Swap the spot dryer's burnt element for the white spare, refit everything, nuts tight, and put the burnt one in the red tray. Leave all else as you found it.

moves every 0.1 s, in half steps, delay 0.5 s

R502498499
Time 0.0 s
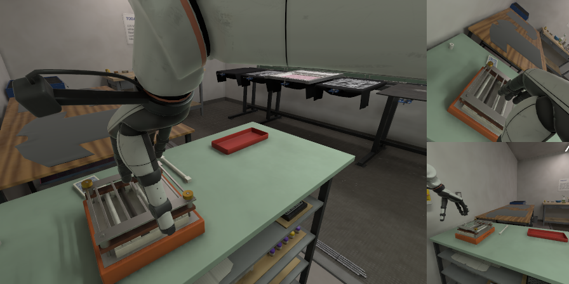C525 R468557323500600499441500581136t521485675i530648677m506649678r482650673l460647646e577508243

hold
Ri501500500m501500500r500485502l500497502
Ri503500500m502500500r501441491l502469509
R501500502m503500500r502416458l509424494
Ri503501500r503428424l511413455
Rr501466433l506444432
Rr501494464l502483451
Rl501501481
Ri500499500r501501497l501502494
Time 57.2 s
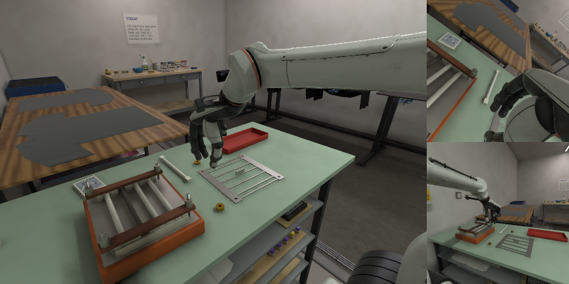C525 R491574384499600503443497582038t521537676i533596678m509596678r486557594l470555585e587510284

R432500418493498499500
R438510422
R445526432
R460542452496500500500
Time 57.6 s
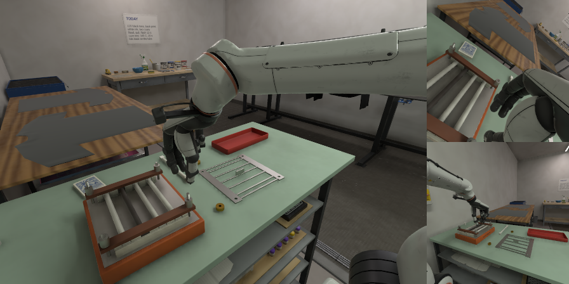C525 R474574363500600501443499582038t521537676i533596678m509596678r486557594l470555585e590509293

R481548476
R497536493
R503516501
hold
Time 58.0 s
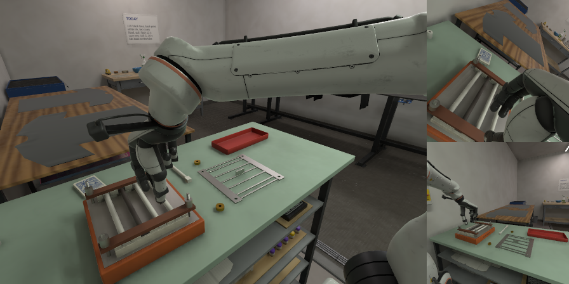C525 R462575348501600499443501582038t521537676i533596678m509596678r486557594l470555585e585508298

hold
hold
R502500499
R502502499
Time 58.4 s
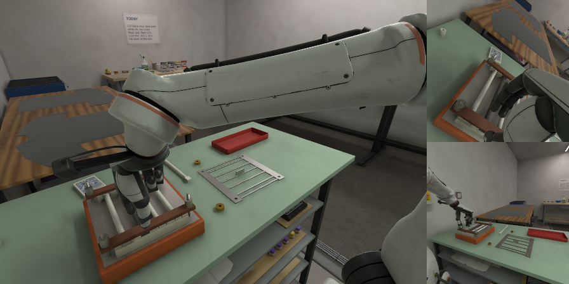C525 R457584340502600498443503582038t521537676i533596678m509596678r486557594l470555585e580507300

R500518500
R501534502
R503540501
R503534501
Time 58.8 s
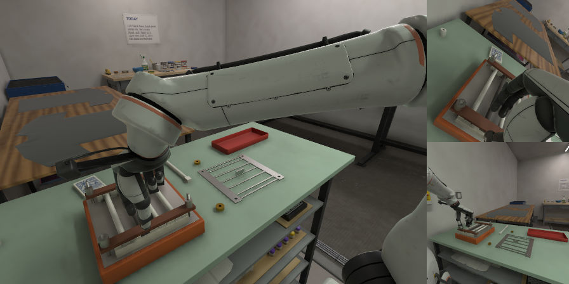C525 R457584340501600498443503582038t521537676i533596678m509596678r486557594l470555585e580507300

R503520501
hold
hold
hold
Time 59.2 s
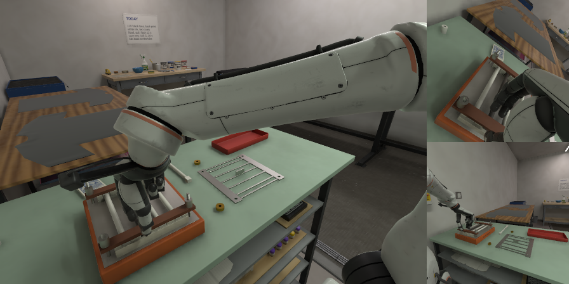C525 R456590340502600497443503582038t521537676i533596678m509596678r486557594l470555585e579507300

Rm501501500
Ri501500500
hold
R503500501
hold
Ri499500500
hold
Rt500504500i499496500m499496500
hold
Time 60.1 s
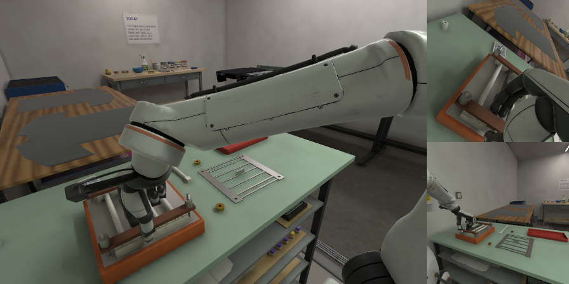C525 R457593341501600498443503582038t521537676i534596678m509596678r486557594l470555585e579507300

Ri500495500m500496500
Rt500503500i500495500m500496500
Rt500503500i500495500m500496500
Rt500503500i500495500m500496500
Rt500503500i500494500m500496500
Rt500503500i500499500m500496500
Rt500503500m500501500
